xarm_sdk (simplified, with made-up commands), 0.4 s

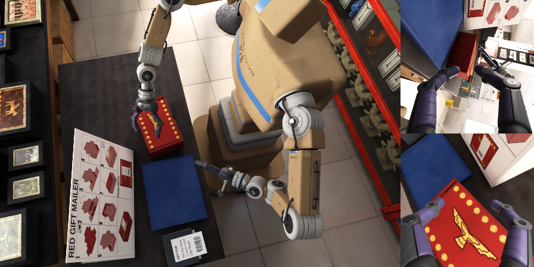R 498 67 109, 19 61 -77, 81 -54 -23, 78, tips 0 -47 146, 0 48 147. L 323 237 84, 76 -62 -20, 28 4 96, 24, tips 0 21 146, 0 -20 146. Base. Camera 445 562 1191, -13 -37 -92, -97 23 4
right.set_servo_cartesian([497.9, 66.6, 108.6, -163.0, -36.5, 45.9])
right.set_gripper_position(525)
right.move_thumb(0.0, -46.9, 146.0)
right.move_index(0.0, 47.5, 146.5)
left.set_servo_cartesian([322.9, 237.2, 84.1, 101.6, 12.0, 53.1])
left.set_gripper_position(163)
left.move_thumb(0.0, 20.7, 146.0)
left.move_index(0.0, -20.2, 146.4)
base.move(0.0, 0.0, 0.0)

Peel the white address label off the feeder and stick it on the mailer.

right.set_servo_cartesian([505.7, 21.9, 133.9, -144.8, -14.5, 10.7])
right.set_gripper_position(530)
right.move_thumb(0.0, -47.9, 146.0)
right.move_index(0.0, 47.0, 146.1)
left.set_servo_cartesian([322.5, 341.7, 93.6, 96.1, 6.1, 55.7])
left.set_gripper_position(164)
left.move_thumb(0.0, 21.4, 145.8)
left.move_index(0.0, -20.3, 146.3)
base.move(0.0, 0.1, 0.0)
